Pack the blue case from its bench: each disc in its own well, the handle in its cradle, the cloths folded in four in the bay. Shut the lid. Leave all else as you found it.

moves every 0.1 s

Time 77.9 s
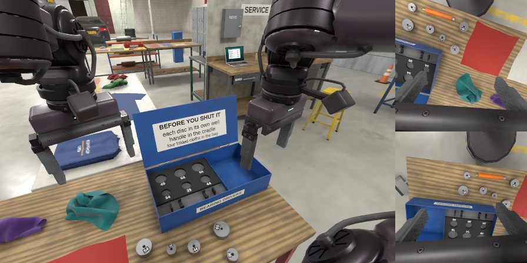C533 R537561322500600500419500441110e592497269 L455558312500600500419500441110e451485223 E464533

R500499498 L500499498
E509503
E533510
E566520
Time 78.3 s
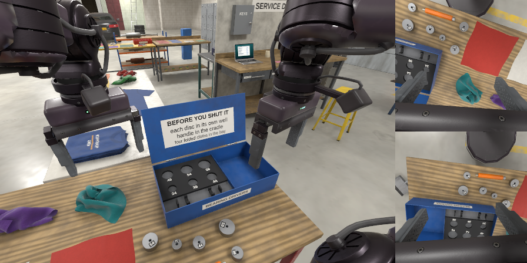C534 R545560320500600500415500448110e595497262 L462558315500600500415500448110e451485227 E468534

E598529
E621536
E631539
E626538
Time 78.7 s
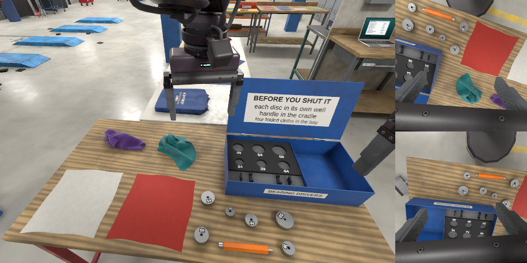C543 R585556288500600500400500497110e600493213 L511554325500600500400500497110e458481254 E498543

E607532
E576523
hold
hold
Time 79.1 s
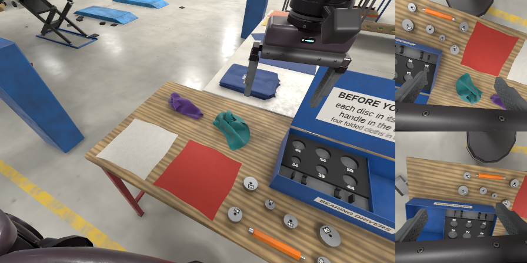C549 R600554260500600500404500528110e591491184 L542552319500600500404500529110e469479268 E517549

hold
hold
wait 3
R498498499 L498498499
R498493499e501493502 L498493499e501494501
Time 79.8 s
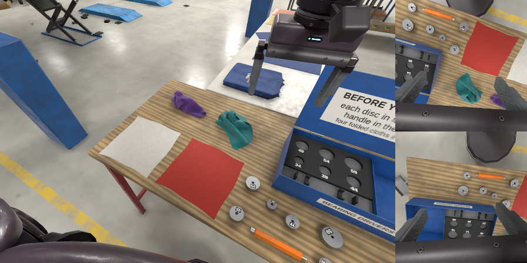C549 R600554259500600500404500530110e590491183 L543552318500600500404500530110e469479268 E517549

R498485499e501485502 L498485499e502485501
R498478499e500479502 L498478499e502480501
R498473499e497476503 L498474499e502480501
R499474499e498477503 L498474499e501480501
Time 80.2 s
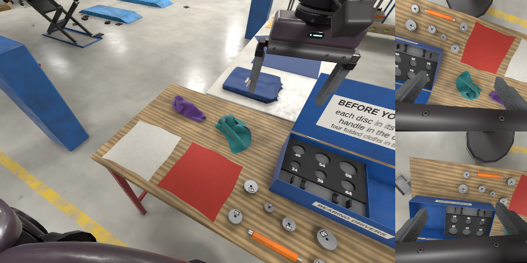C549 R600553259500600500404500530110e589492184 L543550318500600500404500530110e469480268 E517549

R499479499e501479502 L498479499e502481501
R499480500e501480502 L499480499e502481501
R498480500e501480502 L499480499e502481501
R498480499e501480501 L499480499e502481501
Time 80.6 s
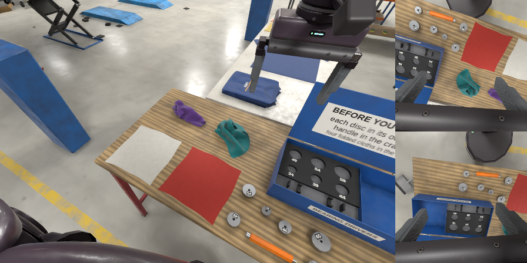C549 R600553259500600500404500530110e589491184 L543550318500600500404500530110e469480268 E517549

R498480499e501480501 L498481499e502481502
R498483499e504482501 L498484499e502481503
R498490499e506488500 L498491499e502486503
hold
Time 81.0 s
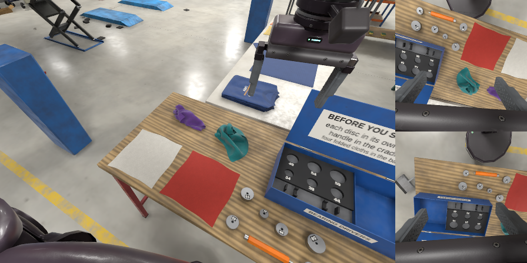C549 R600554259500600500404500529110e590491184 L543553318500600500404500530110e469479268 E517549

R499500499
hold
hold
hold
hold
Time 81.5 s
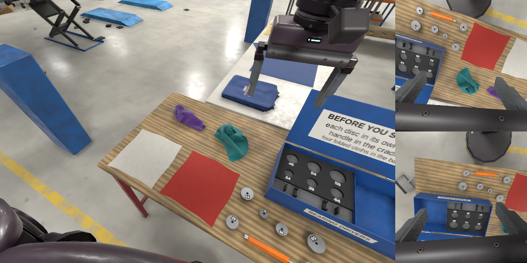C549 R600554259500600500404500530110e590491183 L543552318500600500404500530110e469479268 E517549

R499500500500498499500
R501502502501495499500
R503505505501492499500
R504508508502489499500
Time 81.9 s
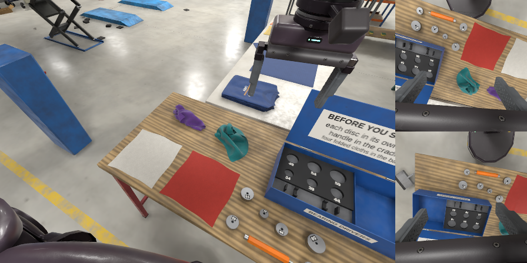C549 R601556260501600501403501523110e591492184 L543552318500600500404500530110e469479268 E517549

R505510510503486499500e515507505
R506511512503483499500e518509506
R507513516504480498500e518509508 L498499499
R507516519505478497500e519511508
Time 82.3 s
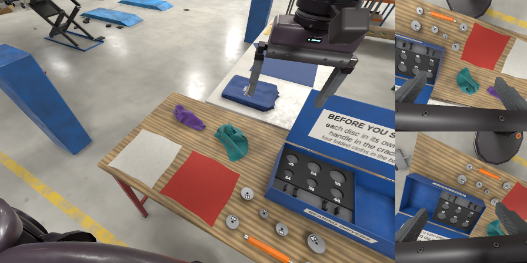C549 R605561266502600506400502497110e598495186 L543552318500600500404500530110e469479268 E517549

R506519522506476497500e521513508
R505521525507474496500e523516509
R503522528509472496500e524519509
R501523531510471496500e525522510
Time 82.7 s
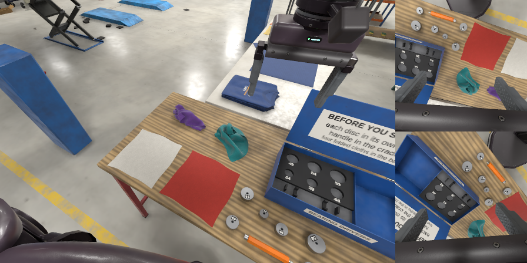C549 R608571278502599517409509459110e608502190 L543552318500600500404500530110e469479268 E517549

R499523533512471494500e525525510
R496524536514470493500e525528510
R493524538515470493500e524531510
R491523539517472492500e522535510
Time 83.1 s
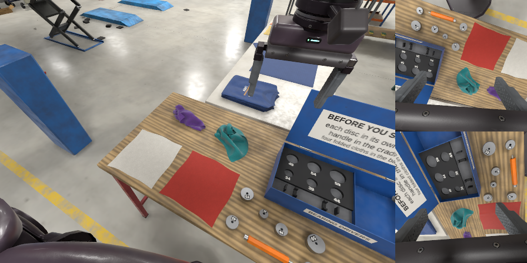C549 R607582294499593536438528426110e618514194 L542552318500600500404500530110e469479268 E517549

R489521539518474490500e521538510
R487518538519475489500e519541509
R486516537520478488500e516544508
R487514535521482486500e513548507
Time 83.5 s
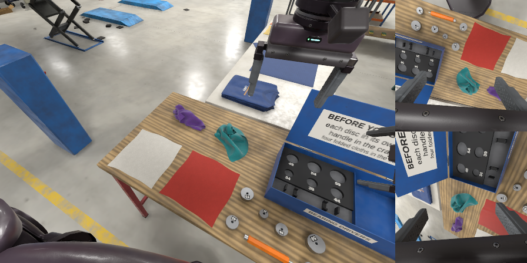C549 R602591311494580560475557421110e626531198 L542552318500600500404500530110e469479268 E517549

R489511531521486485500e509550503
R491509527520491484500e506552504
R494507524518495484500e501555502
R499507519516500484500e496556499
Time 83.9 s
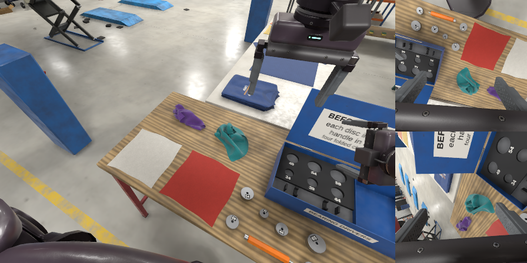C549 R599596324500560580502580440110e629553200 L542552318500600500404500530110e469479268 E517549

R504506513513505484500e491555498
R508507506509509485500e486555497
R512508499506513488500e480554494
R516511492502517491500e476552494
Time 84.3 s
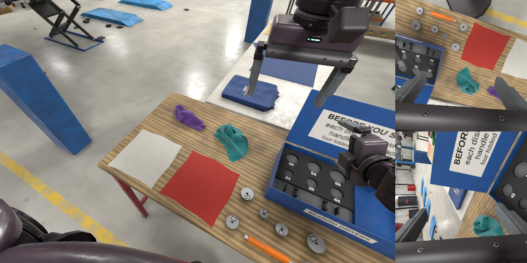C549 R603600328522546586514586450110e623577198 L542552318500600500404500530110e469479268 E517549

R518514485498519494500e472549494
R518516479495519499500e469545494
R516518475494520504500e466541495
R514516475495521509500e465537498
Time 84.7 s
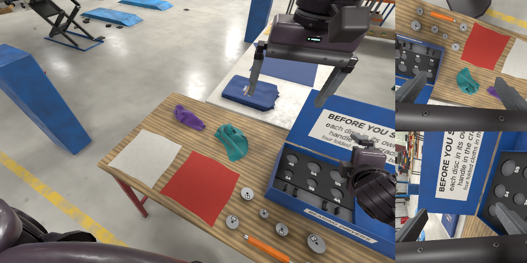C549 R612607320547551572500582443110e609597195 L542552318500600500404500530110e469479268 E517549

R512514476498521514500e464533501
R511510479502522517500e465529504
R510507482507523520500e465527507
R509505484510524522500e465523510
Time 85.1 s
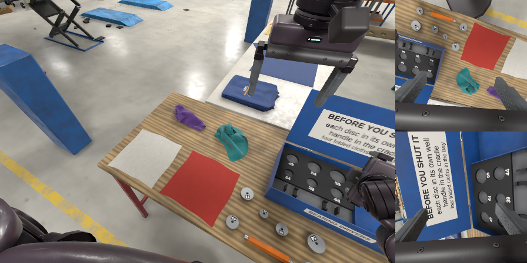C549 R617613310553563557460577451110e592611195 L543552318500600500404500530110e469479268 E517549

R508504486512524523500e467520512
R507504487513524522500e469516513
R506506487513524522500e471514514
R503507487512523522500e472511515
